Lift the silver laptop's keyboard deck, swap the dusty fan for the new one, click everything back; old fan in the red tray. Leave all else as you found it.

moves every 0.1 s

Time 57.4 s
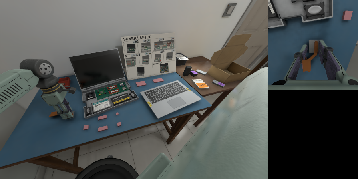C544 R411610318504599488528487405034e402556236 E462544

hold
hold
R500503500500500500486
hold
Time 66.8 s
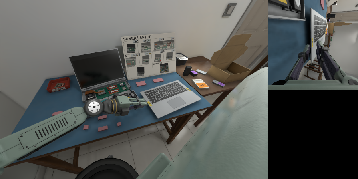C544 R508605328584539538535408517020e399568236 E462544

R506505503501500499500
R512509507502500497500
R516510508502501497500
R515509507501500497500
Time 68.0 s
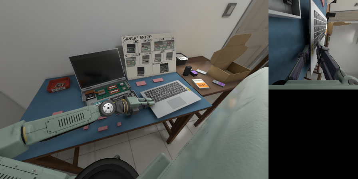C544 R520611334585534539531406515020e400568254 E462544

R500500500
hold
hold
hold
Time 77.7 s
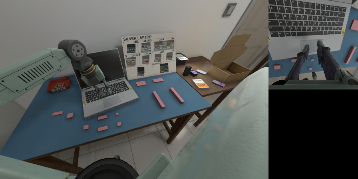C544 R458592340525596512586472543028e405548252 E462544

R484469469500500500532
R485471470
R487476475
R490482482
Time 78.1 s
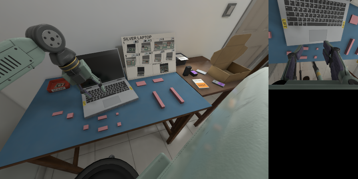C544 R452581329524596513586472543059e405546238 E462544

R495491491
hold
hold
hold
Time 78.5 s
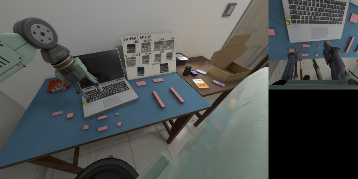C544 R450578325525596513586472543060e405546236 E462544

hold
hold
hold
hold
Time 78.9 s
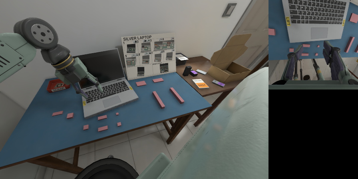C544 R450578325525596512586472543060e405545236 E462544

hold
hold
hold
hold
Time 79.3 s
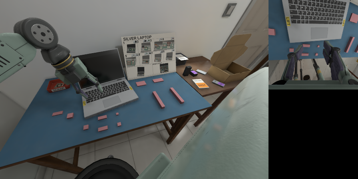C544 R450578325525596512586472543060e405545236 E462544

done
